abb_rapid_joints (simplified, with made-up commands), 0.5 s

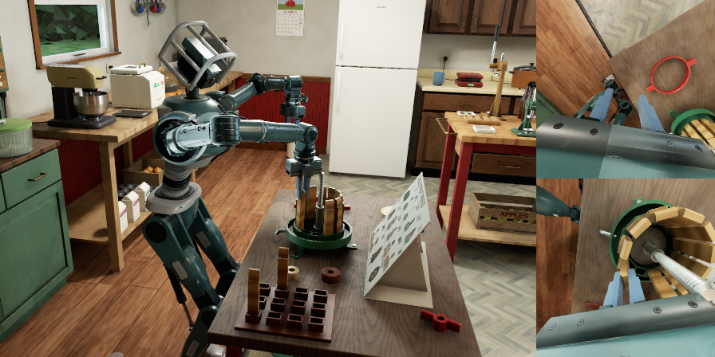R joints 115 43 -116 100 -72 79 111, 470 -204 203, -1 2 -100, 87 50 1, 11. L joints 127 68 -108 120 -70 98 -81, 360 289 282, 1 0 -100, 74 -68 1, 44. Torso joints 410. Base. Camera 633 -1721 799, -17 93 -34, 98 19 2
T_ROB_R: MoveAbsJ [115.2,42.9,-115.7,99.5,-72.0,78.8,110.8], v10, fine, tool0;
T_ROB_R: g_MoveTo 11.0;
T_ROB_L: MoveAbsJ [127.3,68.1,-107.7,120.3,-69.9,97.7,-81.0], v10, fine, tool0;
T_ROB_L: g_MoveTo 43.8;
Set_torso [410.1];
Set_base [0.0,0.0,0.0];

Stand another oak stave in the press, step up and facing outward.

T_ROB_R: MoveAbsJ [114.0,41.8,-116.9,101.5,-75.1,76.8,114.1], v40, fine, tool0;
T_ROB_R: g_MoveTo 0.0;
